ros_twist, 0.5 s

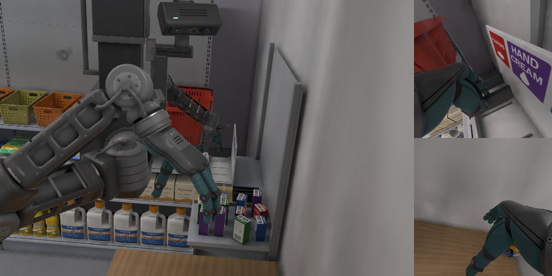R 174 -491 564, 1 0 -100, 87 -49 1, 96, tips 15 -12 123, 21 106 124, 4 106 125, -13 107 122. L 380 817 93, 20 2 -98, -10 -99 -5, 4, tips 15 -38 124, 24 -57 125, 6 -57 125, -10 -43 55. Base. Camera 152 -1132 953, 8 92 -38, 100 -6 7

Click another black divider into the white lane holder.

right_twist: {linear: {x: 0.000, y: 0.000, z: 0.000}, angular: {x: 0.00, y: 0.00, z: 0.00}}
right_gripper: {position: 0.096}
right_thumb: {thumb_x: 0.000, thumb_y: 0.000, thumb_z: 0.000}
right_index: {index_x: 0.000, index_y: 0.000, index_z: 0.000}
right_middle: {middle_x: 0.000, middle_y: 0.000, middle_z: 0.000}
right_ring: {ring_x: 0.000, ring_y: 0.000, ring_z: 0.000}
left_twist: {linear: {x: 0.009, y: 0.000, z: -0.006}, angular: {x: 0.03, y: 0.01, z: 0.02}}
left_gripper: {position: 0.000}
left_thumb: {thumb_x: 0.000, thumb_y: 0.000, thumb_z: 0.000}
left_index: {index_x: 0.000, index_y: 0.000, index_z: 0.000}
left_middle: {middle_x: 0.000, middle_y: 0.000, middle_z: 0.000}
left_ring: {ring_x: 0.000, ring_y: 0.000, ring_z: 0.000}
cmd_vel: {linear: {x: 0.000, y: 0.000}, angular: {z: 0.000}}
